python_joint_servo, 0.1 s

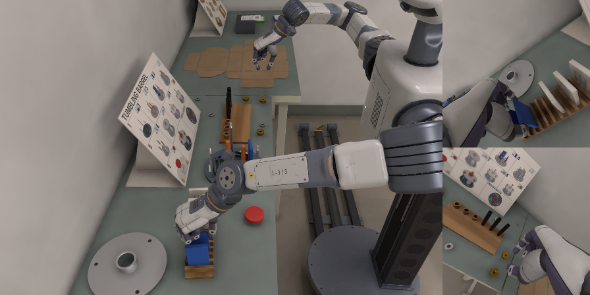R joints 84 88 -65 130 -102 77 -137, 441 -351 174, 1 0 -100, 100 0 1, 12, tips 15 28 124, 15 66 126, 7 43 74, -10 40 66, -21 39 59. L joints -38 132 18 103 82 -32 59, 596 368 97, 0 0 -100, -99 -12 0, 31, tips 15 -14 124, 15 -76 125, 6 -43 72, -10 -40 64, -21 -39 57. Torso joints 625. Base. Camera 455 856 771, 11 -77 -63, -99 -10 -5
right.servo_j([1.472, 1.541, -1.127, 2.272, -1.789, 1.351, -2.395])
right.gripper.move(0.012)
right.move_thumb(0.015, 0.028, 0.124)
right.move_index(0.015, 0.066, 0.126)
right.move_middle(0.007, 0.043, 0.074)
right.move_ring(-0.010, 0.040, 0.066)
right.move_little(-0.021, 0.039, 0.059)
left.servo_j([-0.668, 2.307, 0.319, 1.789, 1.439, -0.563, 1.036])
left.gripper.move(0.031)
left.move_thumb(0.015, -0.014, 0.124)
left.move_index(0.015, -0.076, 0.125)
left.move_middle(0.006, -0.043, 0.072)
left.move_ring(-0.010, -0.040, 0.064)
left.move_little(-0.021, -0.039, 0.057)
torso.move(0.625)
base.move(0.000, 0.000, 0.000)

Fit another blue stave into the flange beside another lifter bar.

right.servo_j([1.472, 1.542, -1.127, 2.272, -1.789, 1.351, -2.395])
right.gripper.move(0.011)
right.move_index(0.015, 0.065, 0.125)
right.move_ring(-0.010, 0.041, 0.066)
right.move_little(-0.021, 0.040, 0.058)
left.servo_j([-0.655, 2.306, 0.321, 1.789, 1.458, -0.573, 1.017])
left.gripper.move(0.016)
left.move_thumb(0.016, -0.030, 0.122)
left.move_index(0.017, -0.060, 0.122)
left.move_middle(0.006, -0.043, 0.069)
left.move_ring(-0.010, -0.040, 0.061)
left.move_little(-0.020, -0.039, 0.054)
